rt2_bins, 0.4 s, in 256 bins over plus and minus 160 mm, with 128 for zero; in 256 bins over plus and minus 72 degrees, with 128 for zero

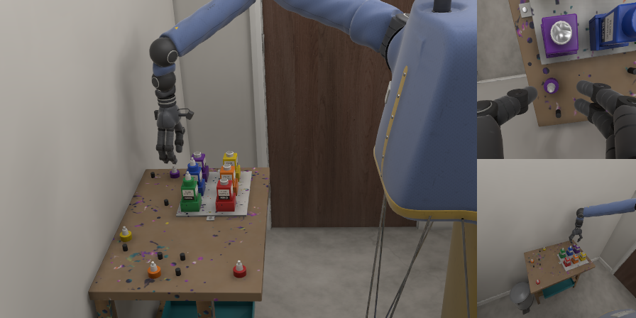R 805 -351 99, -1 0 -100, 22 98 0, 57, tips 0 -40 176, 15 39 178, -15 39 178. Base. Camera 412 1325 946, 9 -88 -46, -100 -7 -6

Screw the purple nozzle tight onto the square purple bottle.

0 135 120 108 129 128 137 159 128 128 128 128 128 128 128 128 128 128 128 128
